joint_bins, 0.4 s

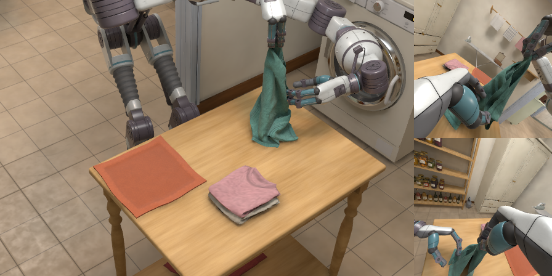R joints 150 15 -83 102 -104 103 -70, 686 145 1140, 8 15 -99, 92 -40 1, 0, tips 20 52 153, 30 63 155, 4 59 153. L joints 101 51 -59 78 145 -88 -5, 707 222 951, -77 -52 -36, -56 83 0, 38, tips 21 -29 153, 30 -87 154, 6 -87 154. Torso joints 282. Base. Camera 1913 -742 2073, -66 36 -66, 45 89 3

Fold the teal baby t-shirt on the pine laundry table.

128 128 128 128 128 128 128 0 128 128 128 128 128 128 128 128 128 125 128 128 135 128 130 129 81 128 128 128 128 128 128 128 128 128 128 128 128 128
